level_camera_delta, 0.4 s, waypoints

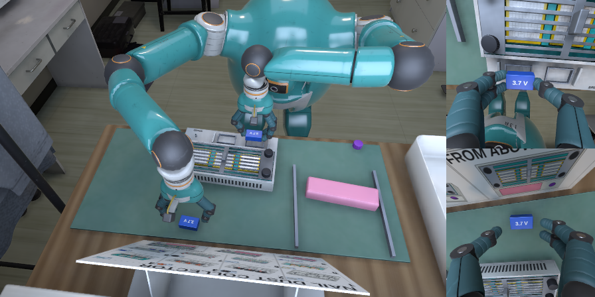R -104 659 363, 0 100 0, -98 0 21, 63, tips 0 -40 146, 12 40 146, -12 40 146. L 65 646 608, 1 100 1, -99 1 16, 40, tips 0 28 145, 12 -29 146, -12 -29 146. Base. Camera 1519, -3 76 65, 100 3 0

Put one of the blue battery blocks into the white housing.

R500500500t500500500i500500500m500499500 L500504500500500500485t500472489i500523493m500522493 B500500500
